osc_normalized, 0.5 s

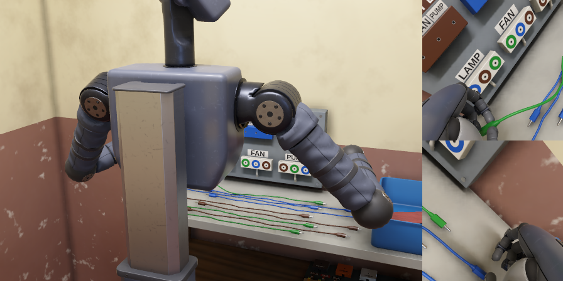R 523 -384 36, 3 -9 -100, 100 0 3, 8, tips 17 30 107, 18 63 108, 6 44 74, -10 40 66, -21 39 59. L 543 177 89, 14 -1 -99, -88 45 -12, 0, tips 18 -37 105, 19 -57 107, 6 -45 63, -10 -43 56, -22 -41 51. Base. Camera -971 -456 673, 90 34 -28, 35 -94 -2

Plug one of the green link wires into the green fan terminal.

[0.000, 0.000, 0.000, 0.000, 0.000, 0.000, 0.82, 0.000, 0.000, 0.000, 0.000, 0.000, 0.000, 0.000, 0.000, 0.000, 0.000, 0.000, 0.000, 0.000, 0.000, 0.000, -0.024, -0.280, 0.051, -0.060, -0.103, -0.509, 1.00, 0.000, 0.000, 0.000, 0.000, 0.000, 0.000, 0.000, 0.000, 0.000, 0.000, 0.000, 0.000, 0.000, 0.000, 0.000, 0.000, 0.000, 0.000]
